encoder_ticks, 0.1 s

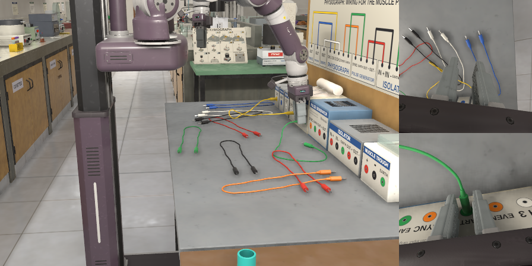R joints -25 73 10 61 -5 30 29, 541 22 828, 12 0 -99, -1 100 0, 24. L joints 60 19 24 102 6 46 -90, 241 470 1047, -1 -19 -98, 42 89 -17, 24. Torso joints 799. Base. Camera 71 -1463 1217, 8 96 -28, 100 -8 -1
1766,2883,2165,2737,1987,2386,2373,24,2735,2259,2316,3210,2122,2567,1021,24,799,0,0,2048

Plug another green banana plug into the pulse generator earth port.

1761,2826,2185,2789,1950,2363,2410,24,2735,2259,2316,3210,2122,2567,1020,24,799,0,0,2048
